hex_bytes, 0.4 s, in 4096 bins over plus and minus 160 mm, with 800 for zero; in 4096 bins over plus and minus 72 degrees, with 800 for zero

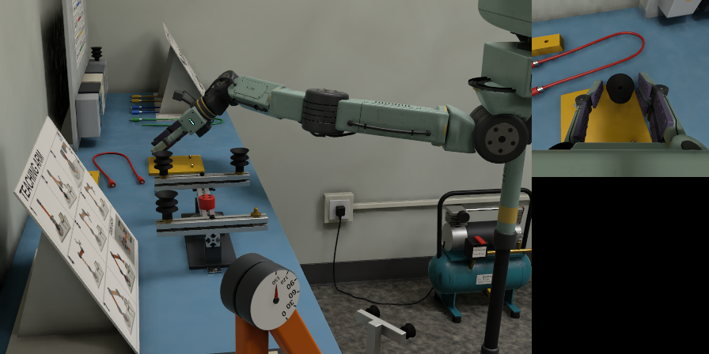R -271 555 1924, -76 64 8, 10 0 99, 56. Base. Camera 1452, 0 32 95, 100 -1 0

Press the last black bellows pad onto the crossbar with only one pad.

7E3801816800800800898800800800
